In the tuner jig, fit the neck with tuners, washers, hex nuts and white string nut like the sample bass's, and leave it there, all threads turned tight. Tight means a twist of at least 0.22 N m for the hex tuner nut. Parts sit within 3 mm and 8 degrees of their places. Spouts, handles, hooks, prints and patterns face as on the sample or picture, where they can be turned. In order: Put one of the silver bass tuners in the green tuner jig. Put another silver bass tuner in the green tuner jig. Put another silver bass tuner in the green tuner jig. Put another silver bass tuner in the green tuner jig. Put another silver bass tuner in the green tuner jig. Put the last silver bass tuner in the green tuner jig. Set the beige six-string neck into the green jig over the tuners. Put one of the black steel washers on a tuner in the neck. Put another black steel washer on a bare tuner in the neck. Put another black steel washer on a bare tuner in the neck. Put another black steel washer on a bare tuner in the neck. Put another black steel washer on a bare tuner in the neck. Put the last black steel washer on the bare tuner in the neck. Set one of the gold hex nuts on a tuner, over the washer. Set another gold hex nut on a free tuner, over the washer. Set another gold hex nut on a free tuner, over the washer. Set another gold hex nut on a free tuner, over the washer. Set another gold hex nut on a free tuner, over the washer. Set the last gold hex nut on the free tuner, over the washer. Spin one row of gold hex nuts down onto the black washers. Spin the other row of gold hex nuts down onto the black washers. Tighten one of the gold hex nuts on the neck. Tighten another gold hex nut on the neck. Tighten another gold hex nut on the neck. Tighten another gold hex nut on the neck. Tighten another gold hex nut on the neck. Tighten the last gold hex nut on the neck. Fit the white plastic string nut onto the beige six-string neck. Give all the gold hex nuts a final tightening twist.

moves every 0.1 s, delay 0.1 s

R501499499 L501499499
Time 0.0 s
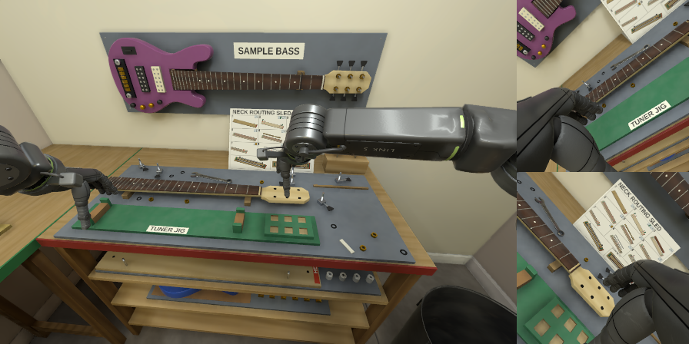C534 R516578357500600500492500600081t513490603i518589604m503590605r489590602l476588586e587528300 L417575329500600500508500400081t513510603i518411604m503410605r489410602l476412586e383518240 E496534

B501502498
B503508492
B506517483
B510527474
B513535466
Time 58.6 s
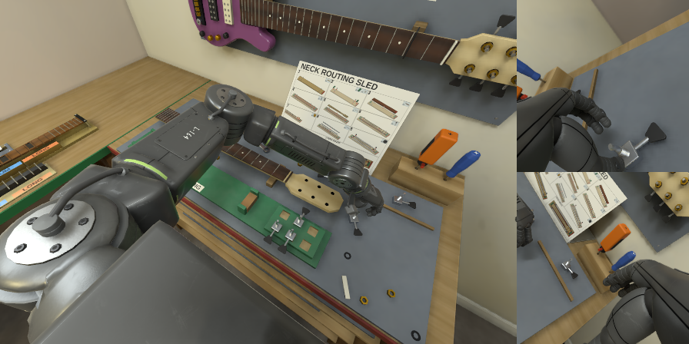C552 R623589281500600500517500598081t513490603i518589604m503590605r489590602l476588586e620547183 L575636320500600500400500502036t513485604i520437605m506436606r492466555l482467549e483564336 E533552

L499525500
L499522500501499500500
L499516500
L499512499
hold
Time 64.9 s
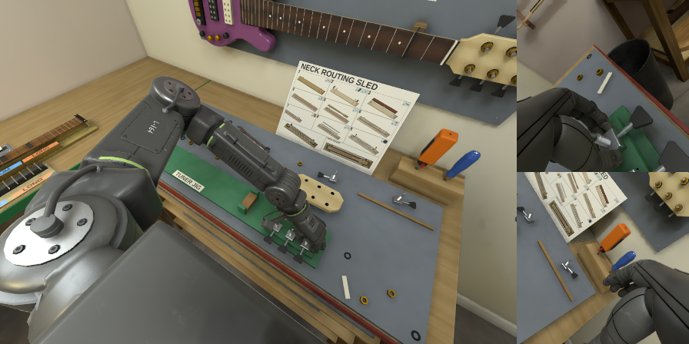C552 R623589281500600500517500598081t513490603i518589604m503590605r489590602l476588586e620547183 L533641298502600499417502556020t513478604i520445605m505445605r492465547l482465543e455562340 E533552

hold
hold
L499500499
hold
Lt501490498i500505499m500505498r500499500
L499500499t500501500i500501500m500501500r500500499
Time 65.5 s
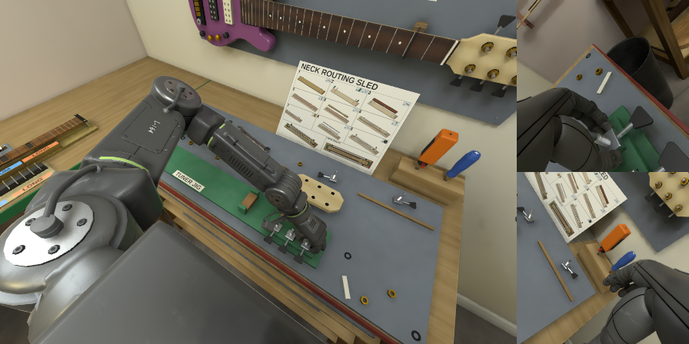C552 R623589281500600500517500598081t513490603i518589604m503590605r489590602l476588586e620547182 L534641298501600500418501557020t513478604i520445605m505445605r492465547l482465543e456562340 E533552

L499501499i500499500m500499500r500501500
Lt500501500i500498500m500498500r500501500
L499497499t500501500i500498500m500498500
L498491499t500502500i500497500m500497500
L500480502500498500500t500504500i500496500m500496500r500500502l500501502
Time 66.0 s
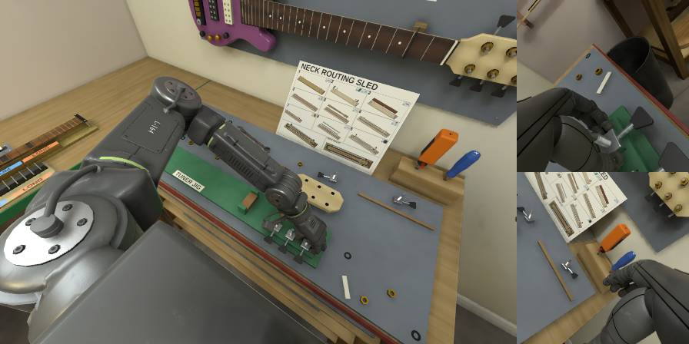C552 R623589281500600500517500598081t513490603i518589604m503590605r489590602l476588586e620547183 L534641298501600500418501557025t513480604i520443605m506443605r492466547l482465543e456562341 E533552

L503468508500493500500t500503500m500496500r500500504
L509466517500485500500t499501500r500501504l501502504
L515476529500475500500r500500502l500500503
L520488537500468500500r500500502l500500503
L523496542500463500500l500500502
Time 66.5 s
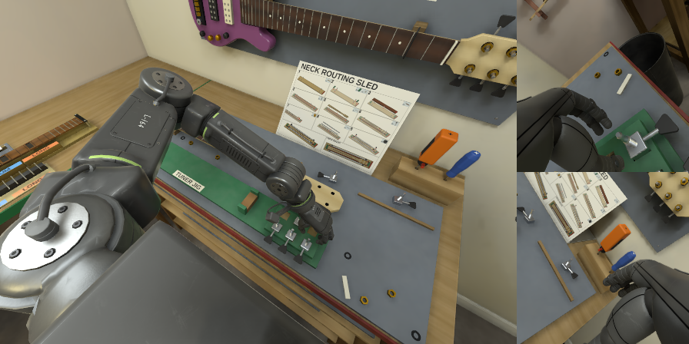C552 R623589281500600500517500598081t513490603i518589604m503590605r489590602l476588586e620547183 L536631303501600500411501545032t513483604i520439605m506438605r492466551l482467547e453558341 E533552

L524499544500462500500r500500502
L524500544500462499500r500500502
L524500545500462499500l500500501
L524500545501461499500r500500502e516515498
L524500544501461500500e522513498
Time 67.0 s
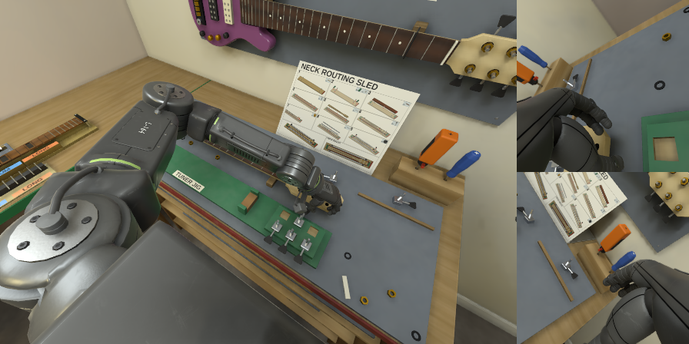C552 R623589281500600500517500598081t513490603i518589604m503590605r489590602l476588586e620547182 L546630320501600500400501494032t512483604i520439605m506438605r492466554l482467549e453565340 E533552

L524500544501461500500l501501501e526511498
L524500544500462500500e530510497
L524500544500462499500
L524500544501461499500
L524500544501461500500
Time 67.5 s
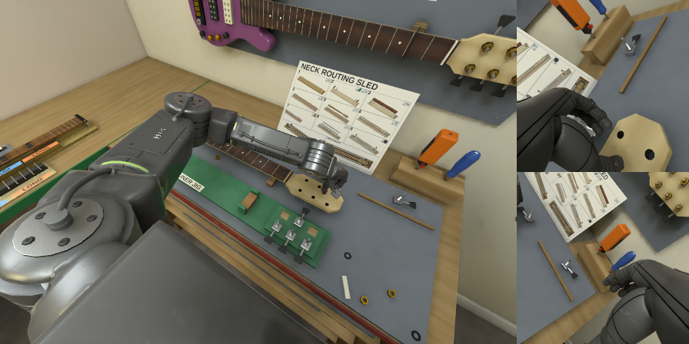C552 R623589281500600500517500598081t513490603i518589604m503590605r489590602l476588586e620547182 L556630339500600499417500444032t512483604i520439605m506438605r492466556l482467550e463569339 E533552

L524500543501462500500
L523501542501463500500e547504488
L519504534501470500500
L511508521501481500500
L504509509501491500500
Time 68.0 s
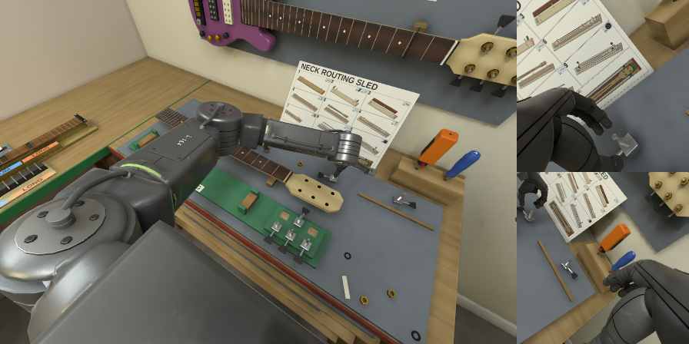C552 R623589280500600500517500598081t513490603i518589604m503590605r489590602l476588586e620547182 L566631356501600499457500410032t512483604i520439605m506438605r492466556l482467550e480572335 E533552

L500507502
hold
hold
hold
L499500500
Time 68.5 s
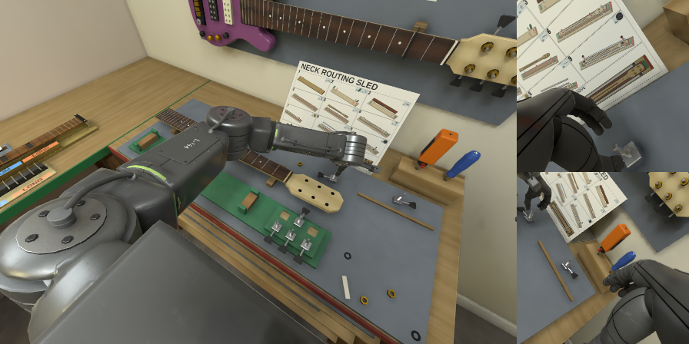C552 R623589280500600500517500598081t513490603i518589604m503590605r489590602l476588586e620547182 L567633359500600500464500407032t512483604i520439605m506438605r492466556l482467550e483573334 E533552

L499501500t500502500i500498500m500498500
L498505500
L497511500i500498500
L497519501499500500500
L497524501
L498525501
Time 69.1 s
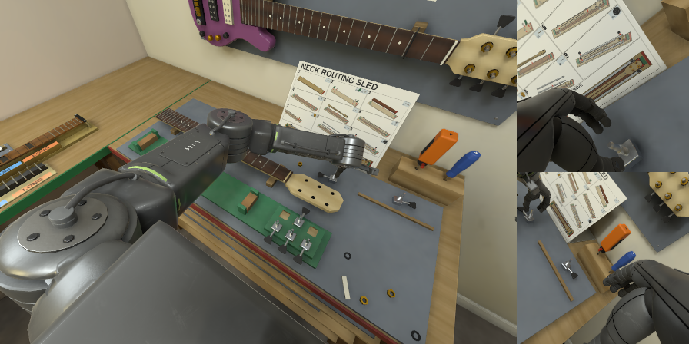C552 R623589280500600500517500598081t513490603i518589604m503590605r489590602l476588586e620547182 L567637359500600500464500407036t512485604i520437605m506436605r492466556l482467550e483575333 E533552

L498523500
L498517500
L498512499
hold
hold
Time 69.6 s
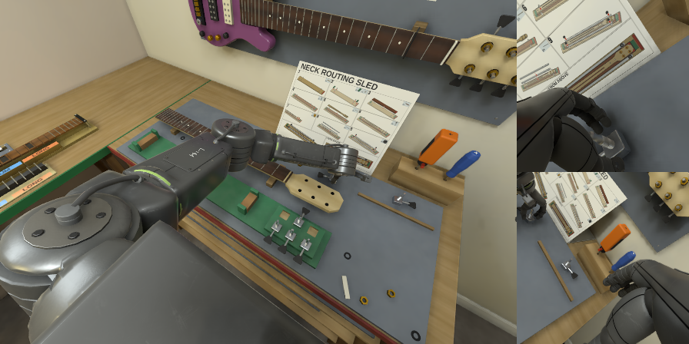C552 R623589280500600500517500598081t513490603i518589604m503590605r489590602l476588586e620547182 L567646359500600499464499407036t512485604i520436605m506436605r492466556l482467550e485580331 E533552

hold
hold
L499500500t500495500i500506500m500505500
hold
Lt500495500i500506500m500505500
Lt500496500i500506500m500505500
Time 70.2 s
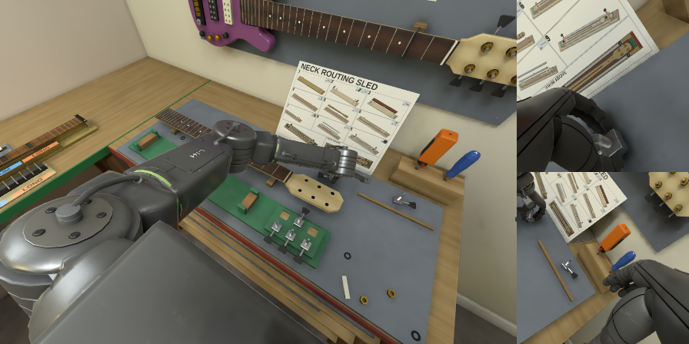C552 R623589280500600500517500598081t513490603i518589604m503590605r489590602l476588586e620547182 L567646359500600499464500407029t512482604i520441606m506440605r492466556l482467550e485580331 E533552

Lt500496500i500506500m500505500
Lt500501500i500501500m500505500
Lt501496499i499503499m500502499
Lt501487497i499507498m499504498r500500498l500500498
Lt502479494i498510497m499507497
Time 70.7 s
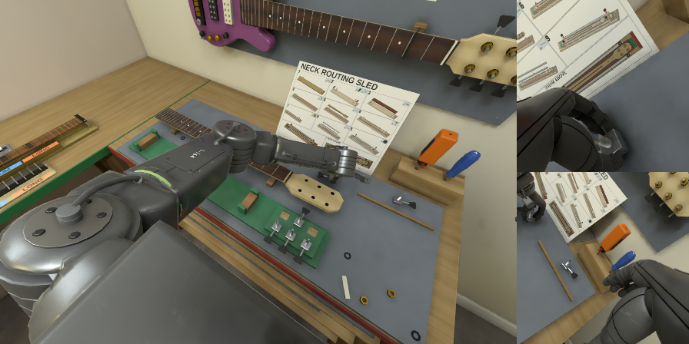C552 R623589280500600500517500598081t513490603i518589604m503590605r489590602l476588586e620547182 L567646359500600499464500407023t512481605i520445606m506445606r492466556l482467550e485580331 E533552

Lt502478493i498511496m499509496r500500497l501500498
L498498499i498512496m500510496l501500498
L498496499r500500498
L498490499r500500498l500500498
L498485498501502500500r500500498l500500498
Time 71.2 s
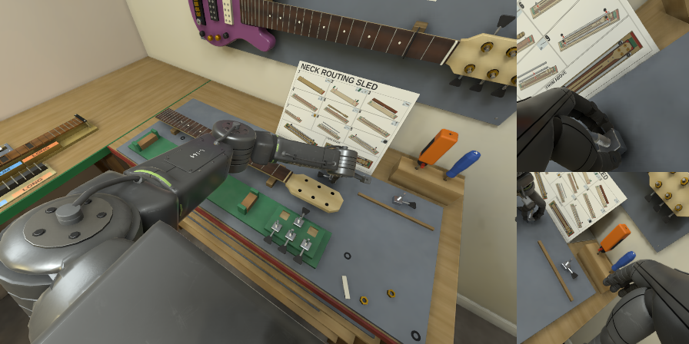C552 R623589280500600500517500598081t513490603i518589604m503590605r489590602l476588586e620547182 L567646359500600499464500407020t512478604i520446605m506445605r492466552l483467547e485580331 E533552

L494480490502509500500e488486510
L489479482503518500500r500500498l500500498e477486513
L483482473505526500500e468486515
L480487467506532500500
L478491463506535500500r500499498l500499499
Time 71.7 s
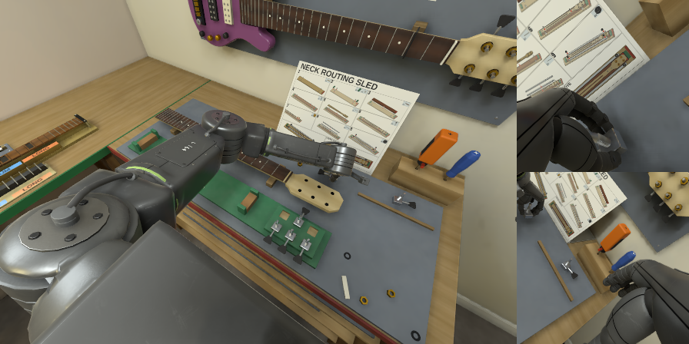C552 R623589280500600500517500598081t513490603i518589604m503590605r489590602l476588586e620547182 L564639355500600503450503414020t512478604i520446605m506445605r492466549l482467544e478576335 E533552

L479493462506536500500
L478494462506537499500
L479494463505537499500
L478495463505537498500r499499499l500499499e469487505
L478494463505536498500e473486504
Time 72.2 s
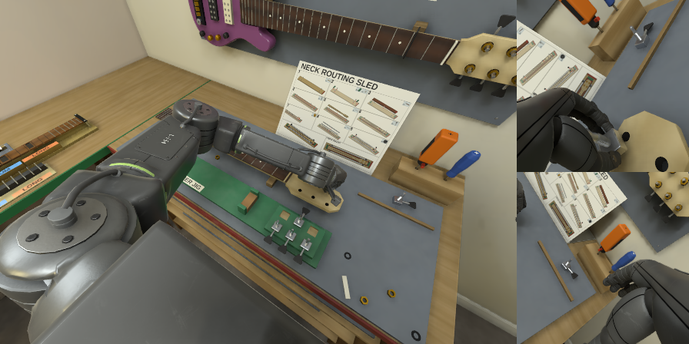C552 R623589280500600500517500598081t513490603i518589604m503590605r489590602l476588586e620547182 L557636340505599511415510449020t512478604i520446605m506445605r492466548l482466543e463572338 E533552

L477494463505536497500e472483504
L477494462505537496500e476483503
L477494463504537496500
L478495463504537495500
L478494464503536495500
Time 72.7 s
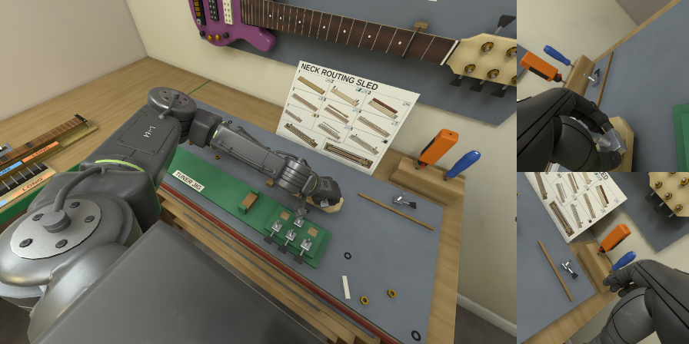C552 R623589281500600500517500598081t513490603i518589604m503590605r489590602l476588586e620547182 L549634325515598514401516498020t512478604i520446605m506445605r491465547l482465543e452566340 E533552

L478495464503536495500
L479497465503535495500
L481500468503532496500
L486505478502523497500
L491509488
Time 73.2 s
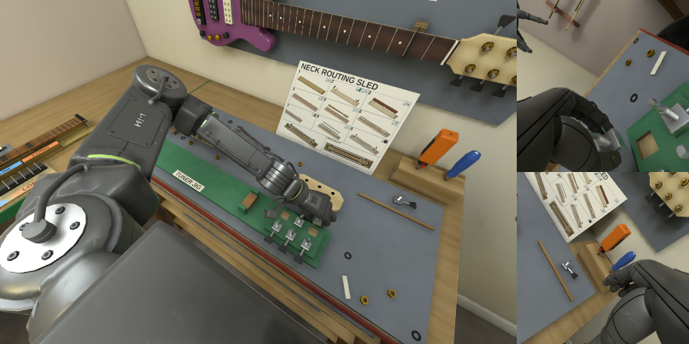C552 R623589281500600500517500598081t513490603i518589604m503590605r489590602l476588586e620547183 L541632311528596509414521546020t512478604i520446605m506445605r491465547l482465543e450556341 E533552

L496509495
hold
hold
hold
hold
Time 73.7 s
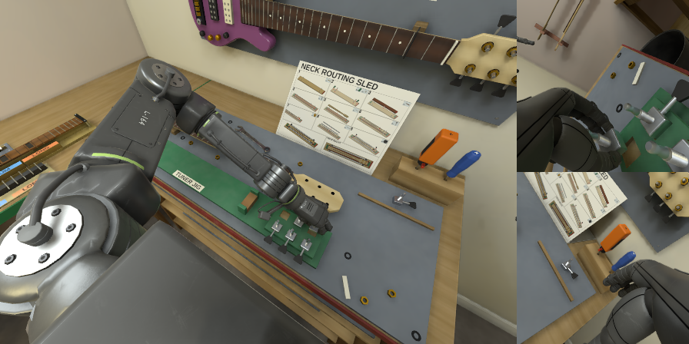C552 R623589281500600500517500598081t513490603i518589604m503590605r489590602l476588586e620547183 L540635308530595506419522555020t512478604i520446605m506445605r491465547l482465543e452555341 E533552

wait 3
Le497506499
Le492509499
Le490513498
Le488517497
Le485523495
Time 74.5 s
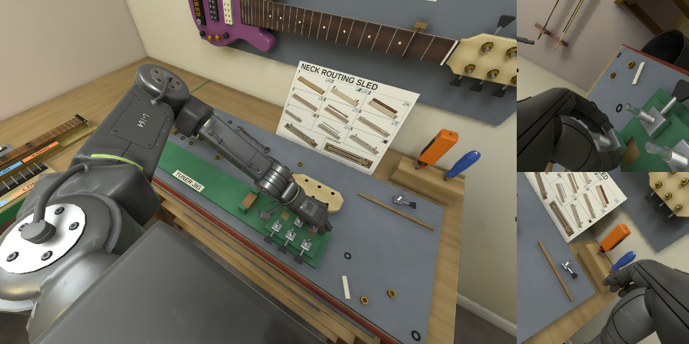C552 R623589281500600500517500598081t513490603i518589604m503590605r489590602l476588586e620547183 L540635308530595506419522555020t512478604i520446605m506445605r491465547l482465543e450557341 E533552

Le482528493
L499500499e481534490
L498505500e486529491
L498511500499499500500
L499513500
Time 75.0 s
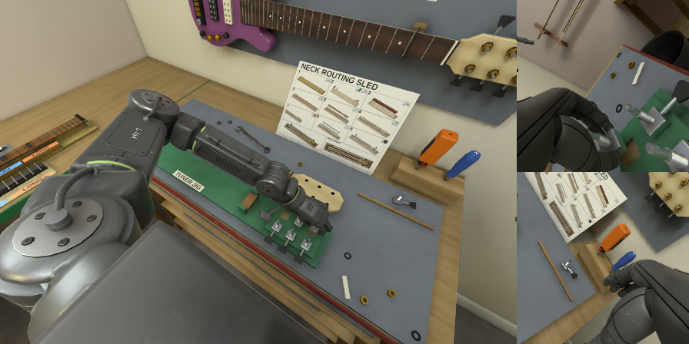C552 R623589281500600500517500598081t513490603i518589604m503590605r489590602l476588586e620547183 L540635308529595506419521555020t512478604i520446605m506445605r491465547l482465543e443569338 E533552

L499512499
L499507499
L497503498
L496501499500500501500
L496500499500500503500
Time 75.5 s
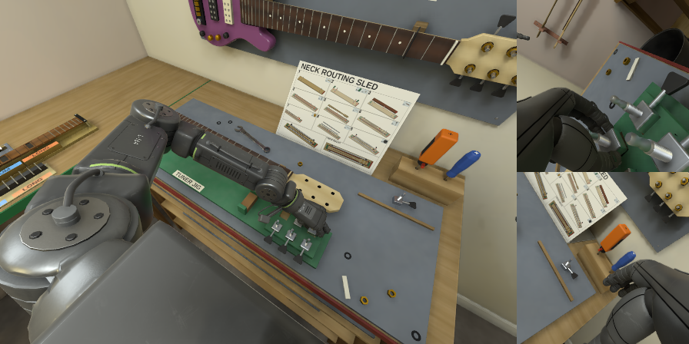C552 R623589281500600500517500598081t513490603i518589604m503590605r489590602l476588586e620547183 L539640308529595505419522554020t512478604i520446605m506445605r491465547l482465543e443572337 E533552

L499501499498500510500
L502502500497500516500
L504503501496500521500
L504503501496500521500
L503502500497500517500
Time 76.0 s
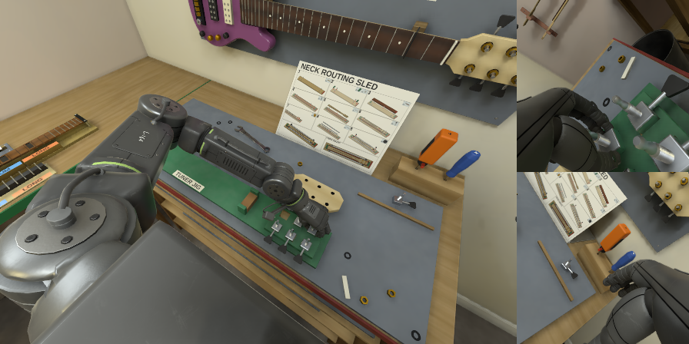C552 R623589281500600500517500598081t513490603i518589604m503590605r489590602l476588586e620547183 L539640308515599503416512554020t512478604i520446605m506445605r491465547l482465543e448570339 E533552

L502501500498500510500
L501500500499500505500
hold
Lt502479493i499511497m499510496r500499500
hold
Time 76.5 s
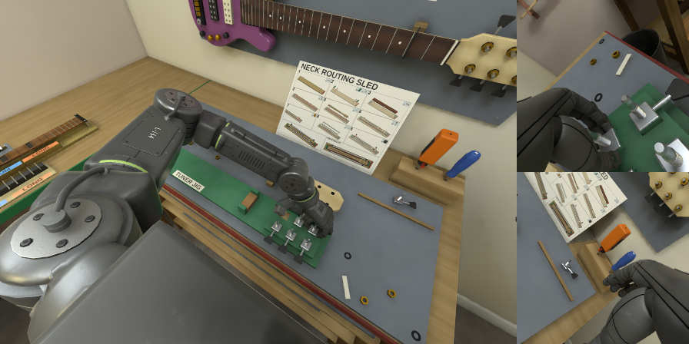C552 R623589281500600500517500598081t513490603i518589604m503590605r489590602l476588586e620547182 L540641308500600499415500553020t512478604i520446605m506445605r491465547l482465543e456568340 E533552

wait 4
L499500499
hold
hold
hold
Ri501500500r500495501l500499500
Rm501500500r500472498l501485506
Ri502500500r501448478l504459500
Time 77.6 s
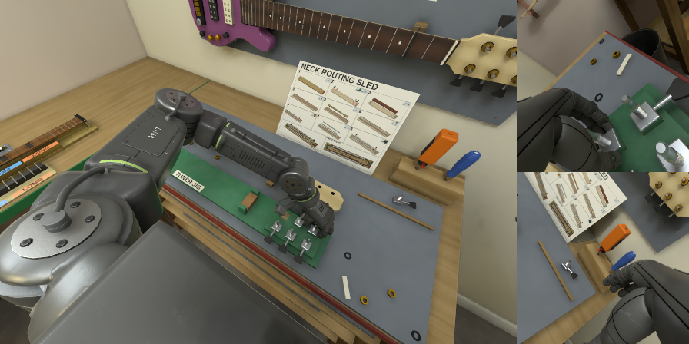C552 R623589281500600500517500598081t513490603i518589604m503590605r490589602l476587586e620547183 L540641308500600499415500553020t512478604i520446606m505445605r491464547l482465543e456568340 E533552

Rm502500500r502455460l506448478
Rr501476459l504465462
Rr501494478l502487468
Rr500499494l500500485
Rr500500498l500500494
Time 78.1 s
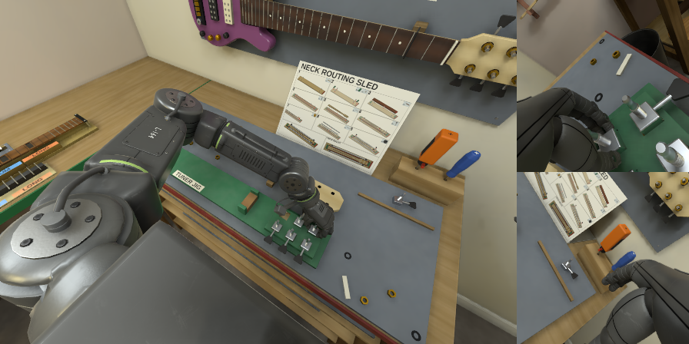C552 R623589281500600500517500598081t513489603i520589604m505590605r491534560l482532556e620547183 L540641308500600499415500553020t512478604i520446606m505445605r491464547l482465543e456568340 E533552

R498502503t500505501i500492501m500495500r500501496 Lt501488497i499506498m499506498
R497507509500501500500t500510501i500487501m500489500 L499501499t500499500i500501500m500501500
R496516522500502500500t500511501i500487500m500488500r500500498 Lt500501500i500499500m500499500
R494527537500504500500t500513500i500489500m500488500 Lt500501500i500498500m500498500
R492538551500506500500t500512500i500488500m500488500 L499499500t500501500i500497500m500497500
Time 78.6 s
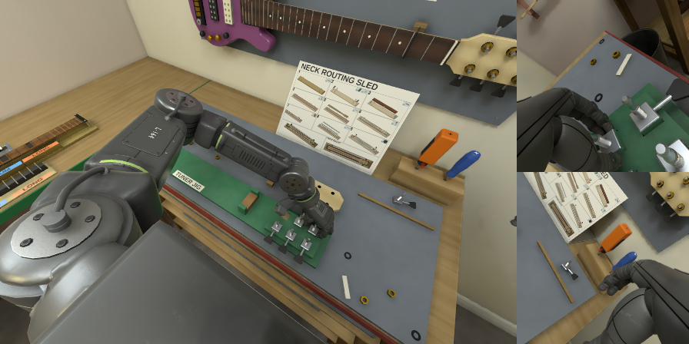C552 R623591283500600500518500598067t513499605i520576605m505580605r491534555l482532550e621547186 L540641308500600499415500553022t511480605i520446606m505444605r491464547l482465543e456568340 E533552

R490544560500507499500t500512500i500495500m500488500 L499493500t501502500i500496500m500497500
R489548564501507499500t500505500i500495500m500495500 L499482501500499500500t501505500i500492500m500495500r500500501l500501502
R489549565501507499500t500504500i500497500m500495500 L497468504500497500500t501503500i500494500r500502505l500501504
R489549565501508499500t500499500i500499500m500499500 L494459512500492500500t500501500i500497500r500501504
R489549565501508499500t500510499i500495500m500494499r500500499l501501499 L490458527500483500500t500499500e473474502
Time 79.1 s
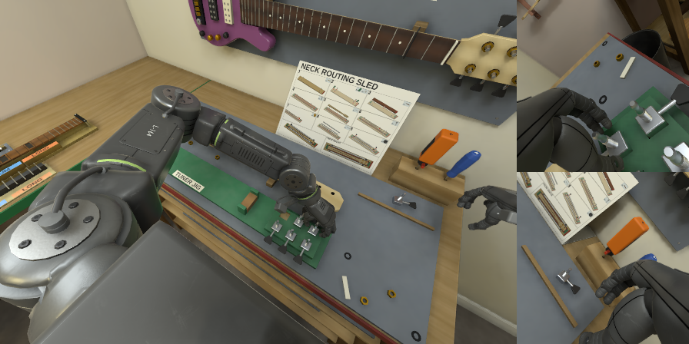C552 R619608306499600499527501596041t513512605i520565605m505566605r491534555l482532550e624550210 L540637308500600499415500553033t512484604i520438606m505439605r491465549l482466544e455565340 E533552

R488548565501508499500t500501500i500499500m500499500r501500500l501501500 L486461541500474500500i500501500r500502503l501501503
R489547562501507499500t500508499i500495499m500496499r501500500 L484464550500469499500r500502503
R490542552501506499500t500498500i500501500m500501500r500500501 L483466554500467499500
R494533533 L483467555500466500500r500500501l500500501
R497522515 L484468554500466500500r500499501l500500501
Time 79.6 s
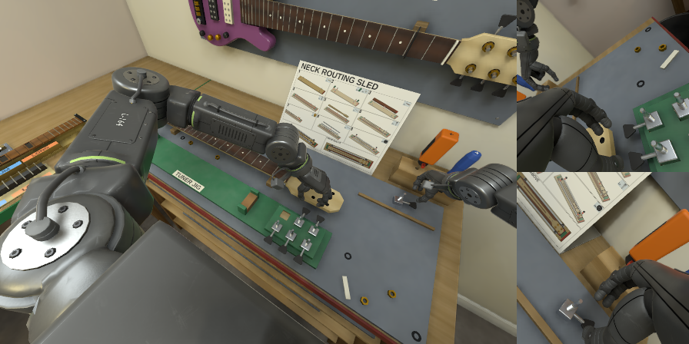C552 R616628332500600499536501593031t513518604i520561605m505562605r492534555l483533550e617561238 L536621324500600499402501522032t512483604i520438606m505438605r492467554l482467549e442556339 E533552

L484468551501467500500
L487472545501471500500r500499501
L489478534501477500500
L493486523501485500500
L496492512
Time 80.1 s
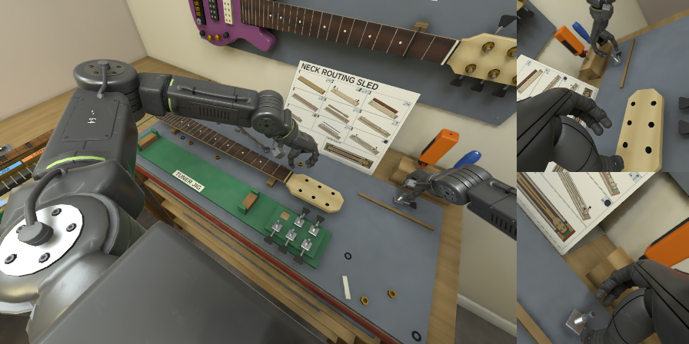C552 R615634336500600500538500593036t513515604i520563605m505563605r492534556l483533550e614564243 L530609345501600500402501478032t512483604i520438606m505438605r492466555l482467550e433552337 E533552

L498497505500497500500
hold
hold
L500499498
hold
hold
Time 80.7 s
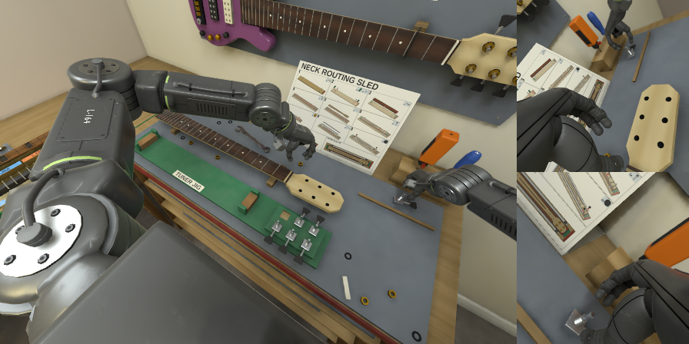C552 R615634336500600500538500592036t513515604i520563605m505563605r492534556l483533550e614564243 L529607348501600500404501471032t512483604i520438606m505438605r492466555l482467550e432551336 E533552

L500499498
L501499497
hold
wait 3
R500505500501501500500
R501511501
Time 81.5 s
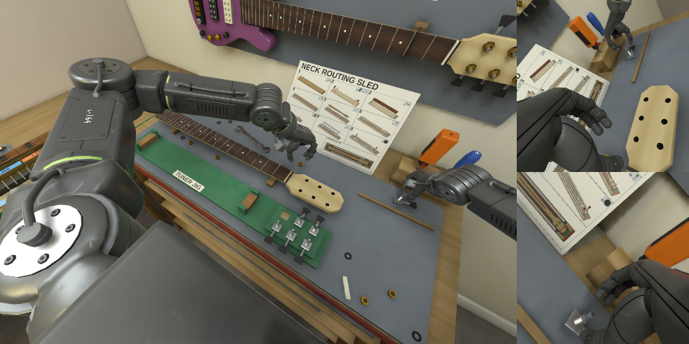C552 R615634336500600500538500592036t513515604i520563605m505563605r492534556l483533550e614564243 L529607348501600500404501472032t512483604i520438606m505438605r492466555l482467550e432551336 E533552

R501519501
R501524501500501500500
R501524500e491512510
R500522499
R499516499
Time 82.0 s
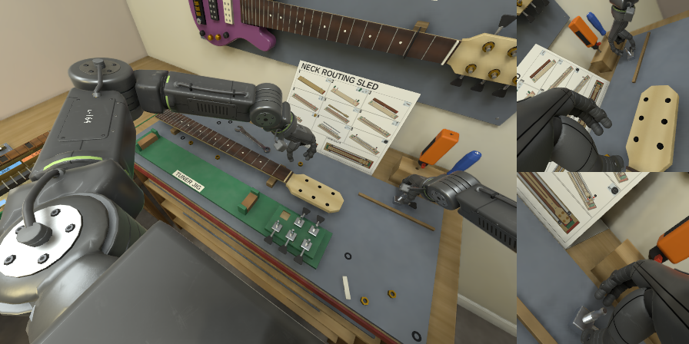C552 R616641337500600500539500592036t513515604i520563605m505563605r492534556l483533550e612569245 L529607348501600500404501472032t512483604i520438606m505438605r492466555l482467550e432551336 E533552

R499512498
hold
hold
hold
hold
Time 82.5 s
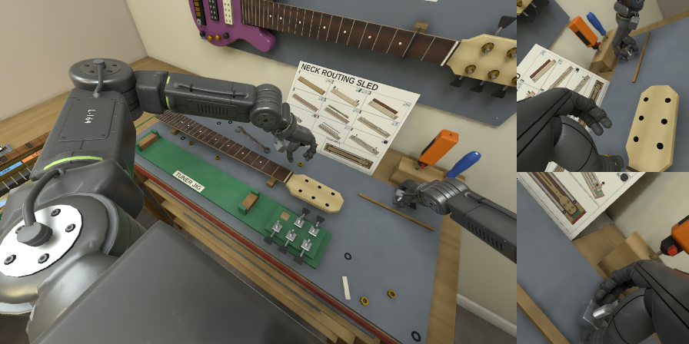C552 R616646337500600500540500592036t513515604i520563605m505563605r492534556l483533550e610571246 L529608348501600500404501472032t512483604i520438606m505438605r492466555l482467550e432551336 E533552

R499500499t500505500i500495500m500496500 L491499502500498500500
L481499506500497500500
Ri500495500m500496500 L463499512500494500500
Rt500504500i500495500m500496500 L450500517500493500500
Ri500495500m500496500 L450500517500493500500
Rt500504500i500494500m500496500 L460500513500495500500
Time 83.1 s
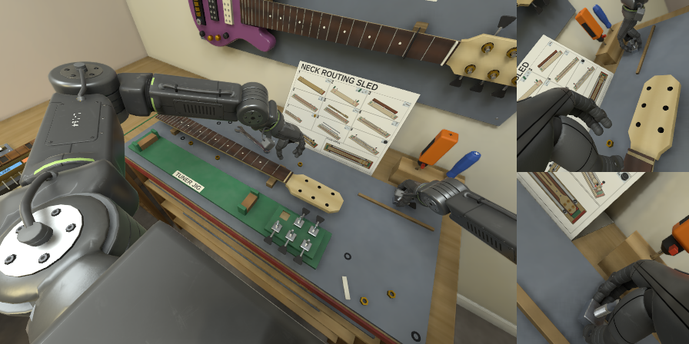C552 R616647337500600500540500592025t513520604i520557605m505558605r492534556l483533550e610571246 L519608351501600500406501467032t512483604i520438606m505438605r492466555l482467550e423552332 E533552

Rt500499500i500500499m500495500 L477499507500497501500
Rt500504499i500497499m500499499
Rt501513497i499494498m500496498r500500498l500500498 L498499500
Rt502521494i499490498m499494497
R500498498t502522493i498489497m499492497r500500497l500500498
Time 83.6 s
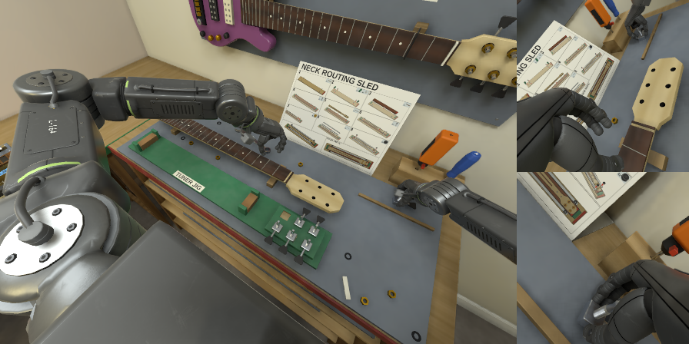C552 R616647337500600500540500592022t513521604i520555605m506555605r492534555l482533550e610571246 L509608355501600500407500462032t512483604i520438606m505438605r492466555l482467550e416552328 E533552

R500496498m499491496l500500498
R500490498i498488496r500500498
R497484498501499500500r500500498l501500498
R482479496501493499500m500491497r500500498
R463477492502485498500
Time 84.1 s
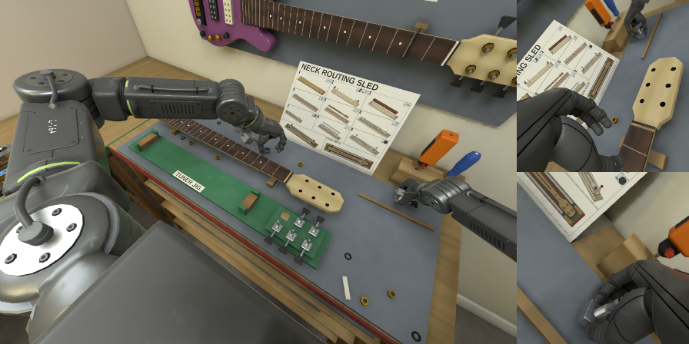C552 R616644337500600500539500592020t512522604i520554605m505555604r492534552l482533547e611570245 L509608355500600500407500462032t512483604i520438606m505438605r492466555l482467550e416552328 E533552

R442480489503476496500r500500498l500500498e509489489
R428484486504470495500e507491491 Le502497501
R420487484505467495500e504494496
R418489484505465495500r500501498l500501499e501496500
R417490484505465495500e498498505
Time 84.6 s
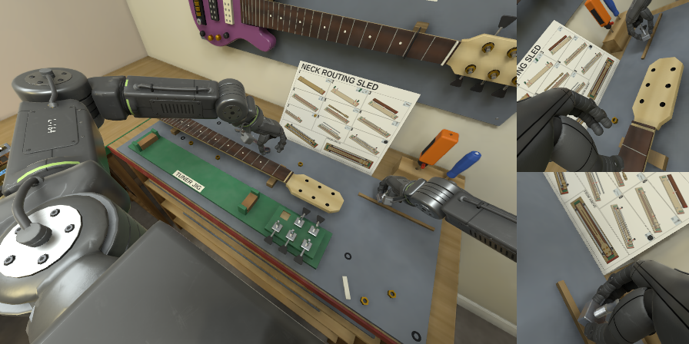C552 R594637333505600506509494599020t512522604i520554605m505555605r492533549l482533545e614566241 L509607355500600500407500462032t512483604i520438606m505438605r492466555l482467550e416551328 E533552

R417490484506465496500e495498510
R417490483506465497500e493497514
R418490483507465497500r499501499l500501499e491497517
R418490483507465498500
R419490484508465499500
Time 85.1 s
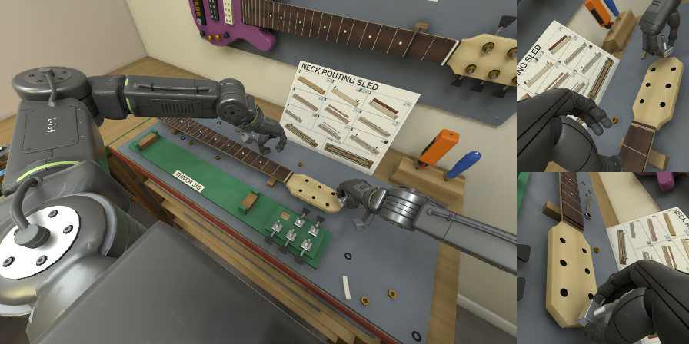C552 R561633327506598517461487591020t512522604i520554605m505555605r492535548l482535543e613565245 L509607355500600500407500462032t512483604i520438606m505438605r492466555l482467550e416551328 E533552

R419490484507465499500
R421492484507466500500
R432501486506471500500
R448512488505478500500
R469517492503486500500
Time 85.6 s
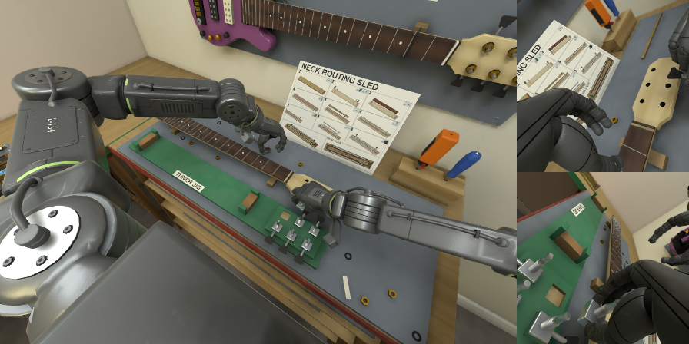C552 R529629322497596528424480562020t512522604i520554605m505555605r491535547l482535543e605564256 L509607355500600500407500462032t512483604i520438606m505438605r492466555l482467550e416551328 E533552

R485517495
R495511497
hold
hold
hold
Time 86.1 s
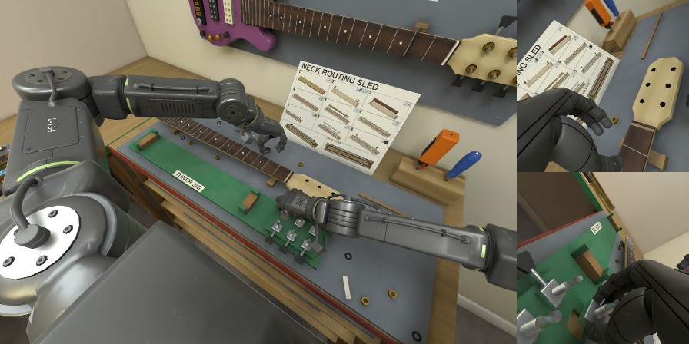C552 R521635320494595530417479552020t512522604i520554605m505555605r491535547l482535543e601569259 L510607355500600500407500462032t512483604i520438606m505438605r492466555l482467550e416551328 E533552

hold
R501505499500501502500
R502510499500503503500
R502512499
R502510499
R501506498
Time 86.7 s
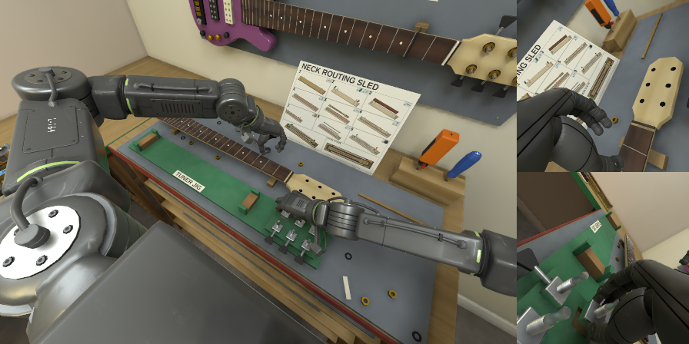C552 R521638320492595530419477553020t512522604i520554605m505555605r491535547l482535543e601572258 L510607355500600500407500462032t512483604i520438606m505438605r492466555l482467550e416551328 E533552

R501503497
R500501496498500500500
R500500496496500499500
R499500498489500498500
R499501501483500497500
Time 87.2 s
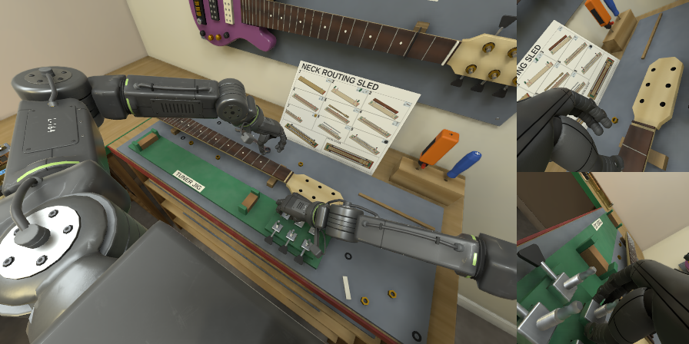C552 R521640320492596528419478554020t512522604i520555605m505555605r491535547l482535543e601573258 L509607355500600500407500462032t512483604i520438606m505438605r492466555l482467550e416551328 E533552

R499503502479499496500e465436543
R499503503479500496500e452432544 Le501500502
R500502504484501496500e458449532
R501500503e470470520
R501499501
